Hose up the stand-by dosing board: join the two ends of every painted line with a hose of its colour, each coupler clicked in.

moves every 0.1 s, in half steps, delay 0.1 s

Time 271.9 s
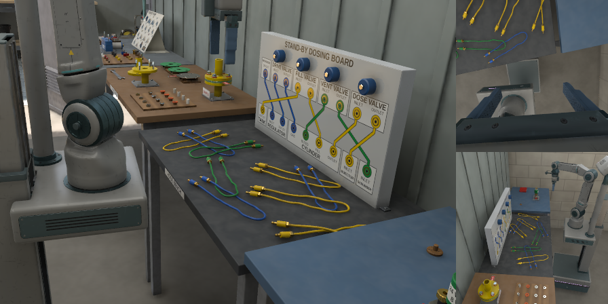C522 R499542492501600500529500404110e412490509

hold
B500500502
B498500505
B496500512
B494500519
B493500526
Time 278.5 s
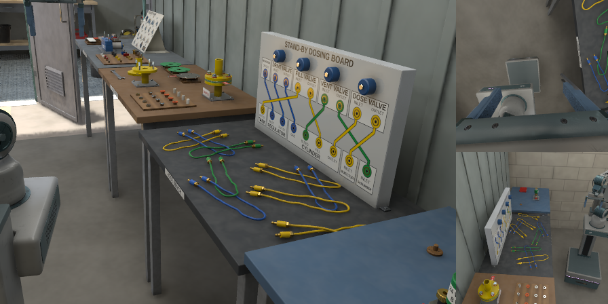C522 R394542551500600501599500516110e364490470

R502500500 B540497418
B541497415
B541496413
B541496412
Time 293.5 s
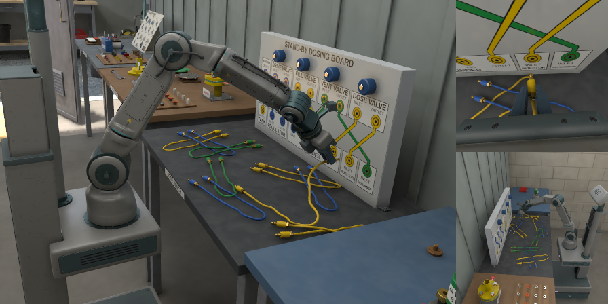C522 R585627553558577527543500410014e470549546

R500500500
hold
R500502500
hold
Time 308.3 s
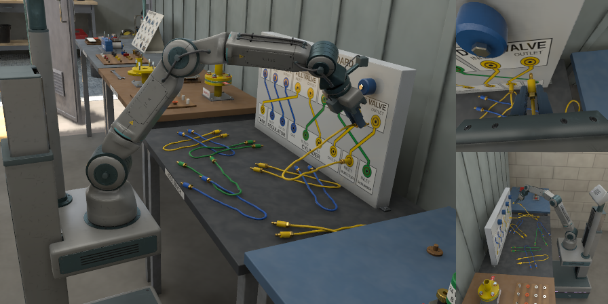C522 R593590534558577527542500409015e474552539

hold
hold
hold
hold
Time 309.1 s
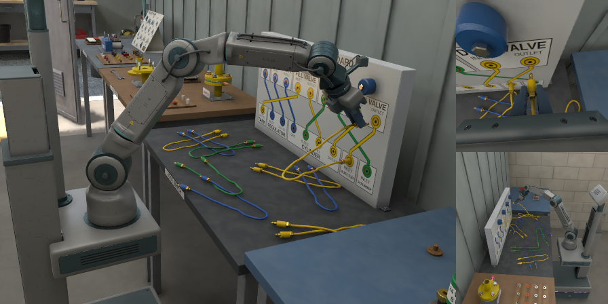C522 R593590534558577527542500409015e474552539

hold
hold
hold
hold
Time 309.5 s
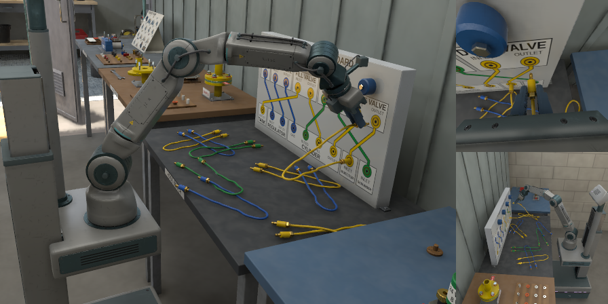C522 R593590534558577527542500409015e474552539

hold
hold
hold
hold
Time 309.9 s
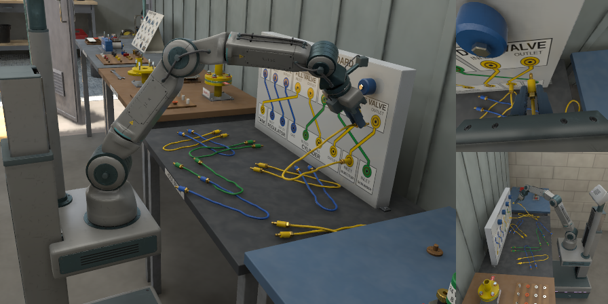C522 R593590534558577527542500409015e474552539

hold
hold
hold
hold
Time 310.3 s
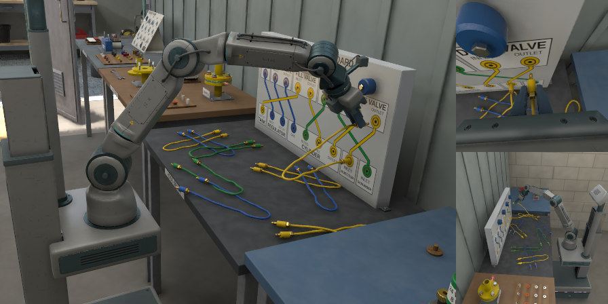C522 R593590534558577527542500409015e474552539

hold
hold
hold
hold
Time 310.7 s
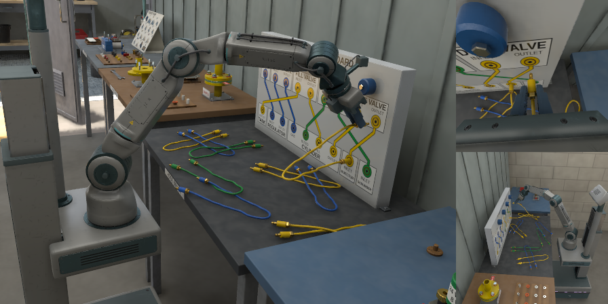C522 R593590534558577527542500409015e474552539

hold
hold
hold
hold
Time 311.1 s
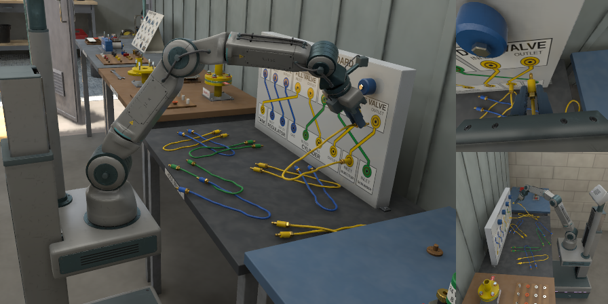C522 R593590534558577527542500409015e474552539

hold
hold
hold
hold
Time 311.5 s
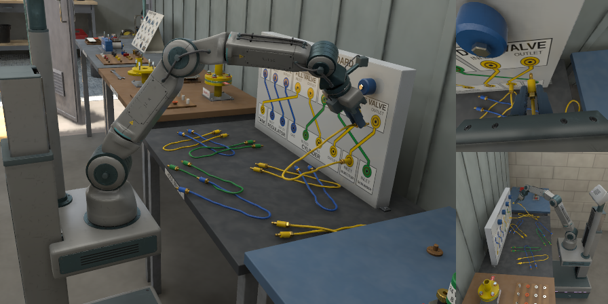C522 R593590534558577527542500409015e474552539

hold
hold
hold
hold
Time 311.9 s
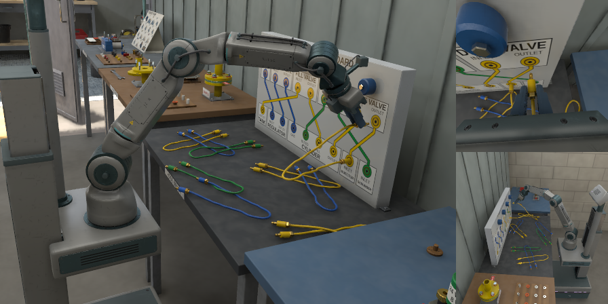C522 R593590534558577527542500409015e474552539

hold
hold
hold
hold
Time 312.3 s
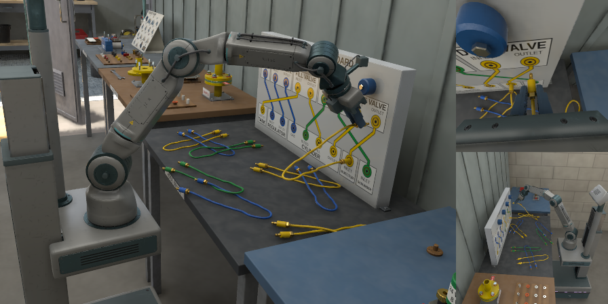C522 R593590534558577527542500409015e474552539

hold
hold
hold
hold
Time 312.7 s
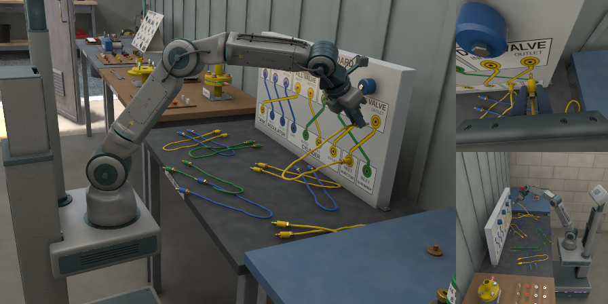C522 R593590534558577527542500409015e474552539

hold
hold
hold
hold
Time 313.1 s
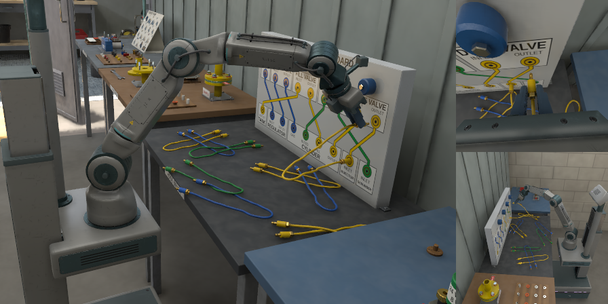C522 R593590534558577527542500409015e474552539

hold
hold
hold
hold
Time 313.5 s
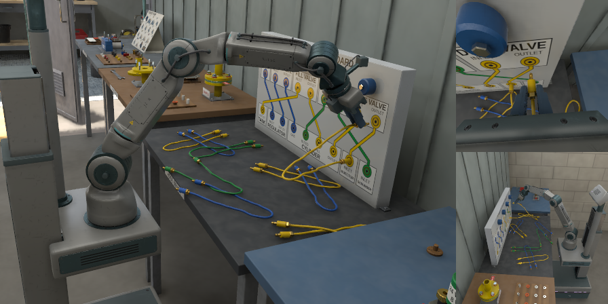C522 R593590534558577527542500409015e474552539

hold
hold
hold
hold
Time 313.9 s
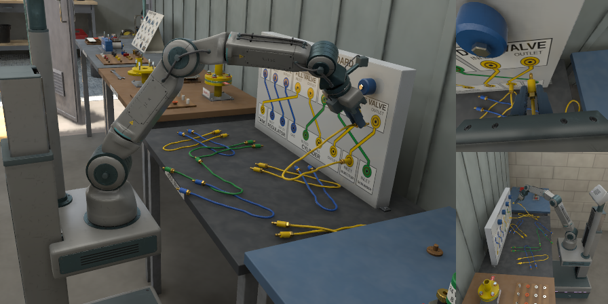C522 R593590534558577527542500409015e474552539

R516498507502500498500
R529496513
R535496516502500498500
R529498513
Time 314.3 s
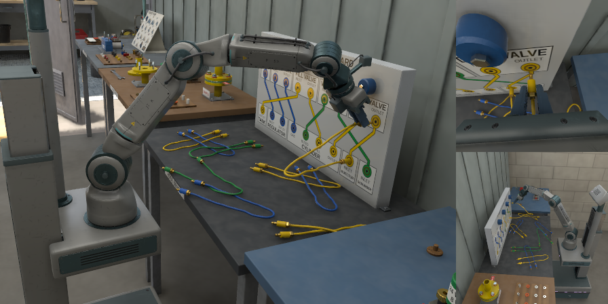C522 R597589536559576527542500409015e476553539

R527498513501500496500
R529500513503500493500
R535500516502502491500
R538500517504502491500
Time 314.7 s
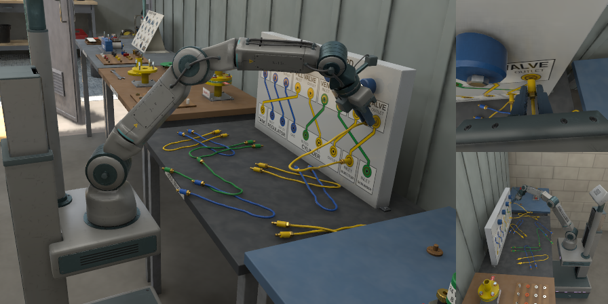C522 R601589538560575528542501409015e481557539

R538502517
R527502515
R511502506499500496500
R496502499498500500500
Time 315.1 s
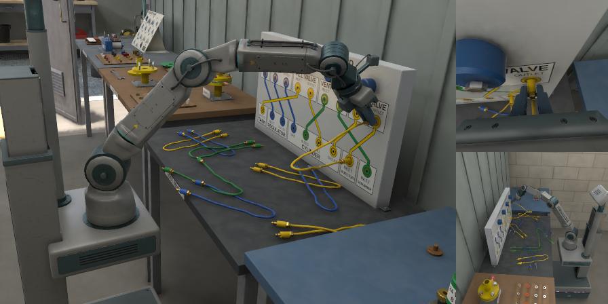C522 R602589538560575528541501409015e482558539

hold
R498502502498500502500
R501502504
R500502502
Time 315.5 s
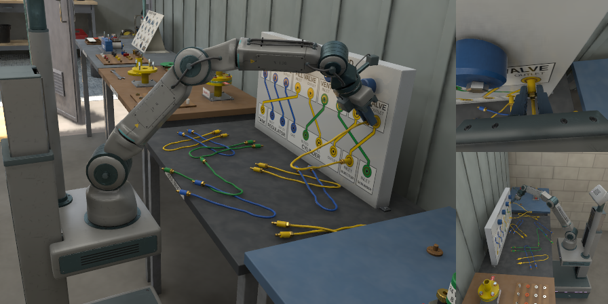C522 R602589538560575527541500409015e481557540

hold
hold
hold
hold
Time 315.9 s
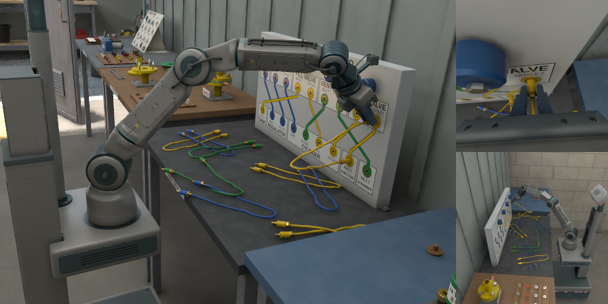C522 R602589538560575527541500409015e481557540

R500502502
hold
hold
hold
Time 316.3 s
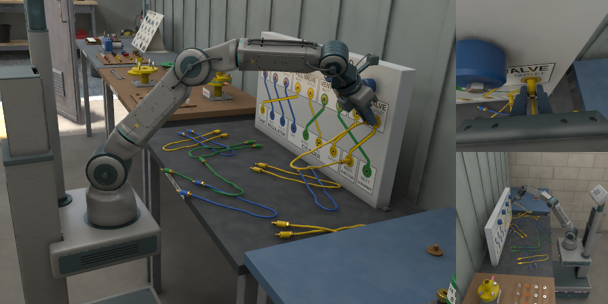C522 R602589538560575527541500409015e481557540

hold
hold
hold
hold
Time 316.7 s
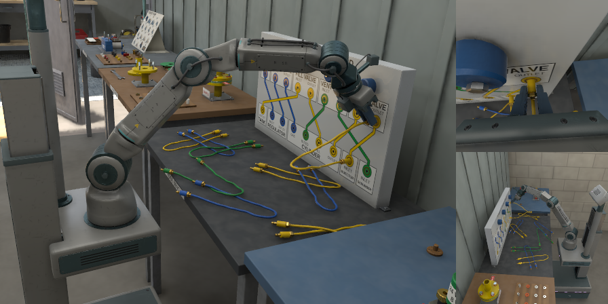C522 R602589538560575527541500409015e481557540

hold
hold
hold
hold
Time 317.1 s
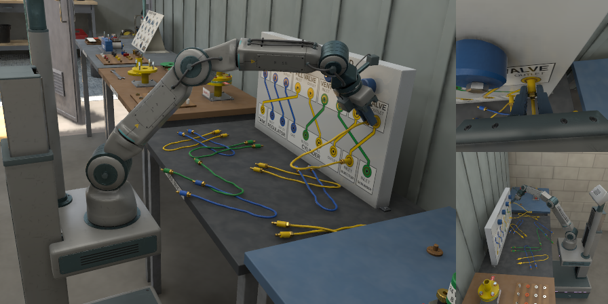C522 R602589538560575527541500409015e481557540

hold
hold
hold
hold
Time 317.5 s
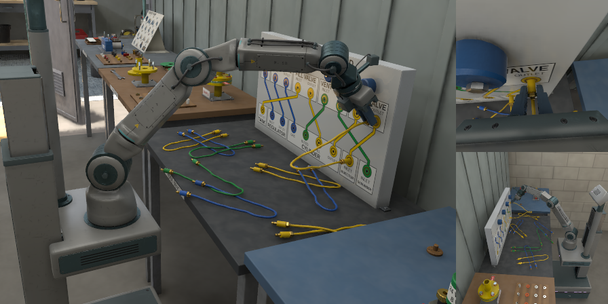C522 R602589538560575527541500409015e481557540

hold
hold
hold
hold
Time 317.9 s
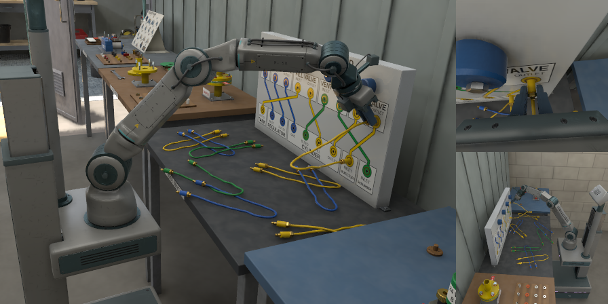C522 R602589538560575527541500409015e481557540

hold
hold
hold
hold
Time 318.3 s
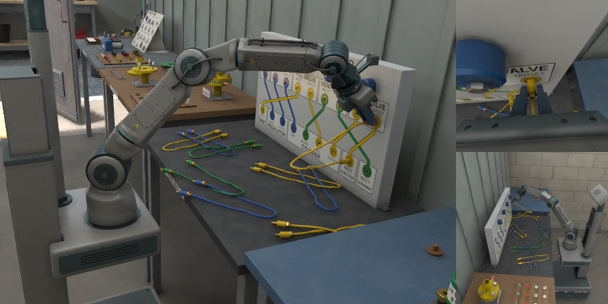C522 R602589538560575527541500409015e481557540

hold
hold
hold
hold
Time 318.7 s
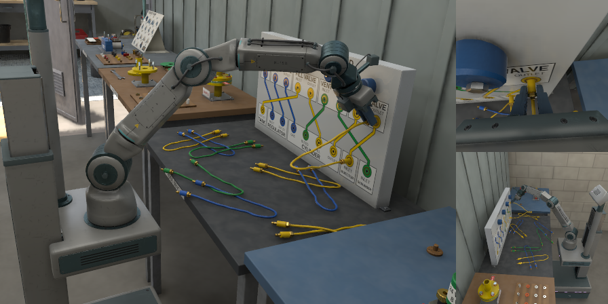C522 R602589538560575527541500409015e481557540

hold
hold
hold
hold
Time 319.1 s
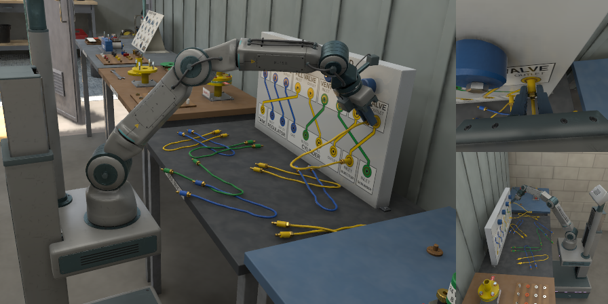C522 R602589538560575527541500409015e481557540

hold
hold
hold
hold
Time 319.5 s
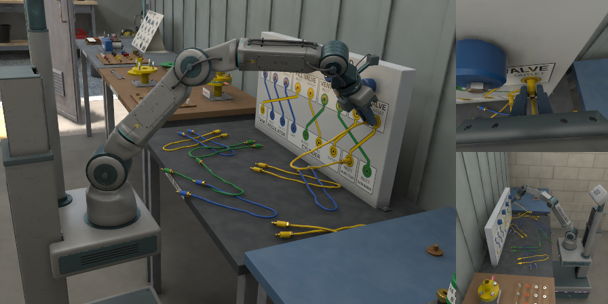C522 R602589538560575527541500409015e481557540

hold
hold
hold
hold
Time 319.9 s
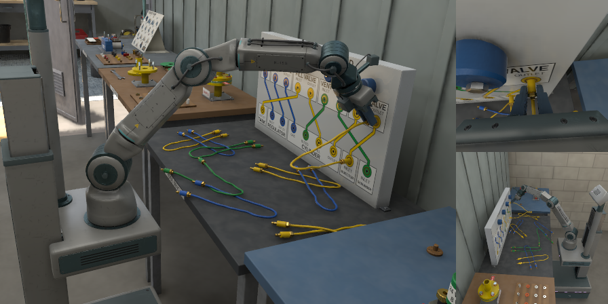C522 R602589538560575527541500409015e481557540

hold
hold
hold
hold
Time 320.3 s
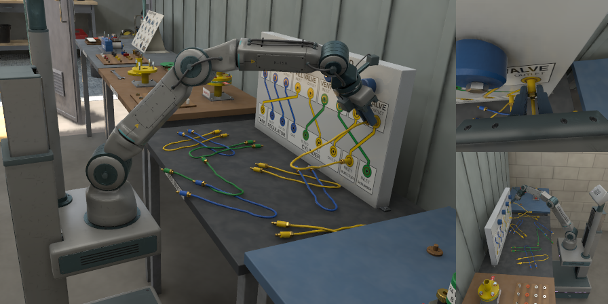C522 R602589538560575527541500409015e481557540

hold
hold
hold
hold
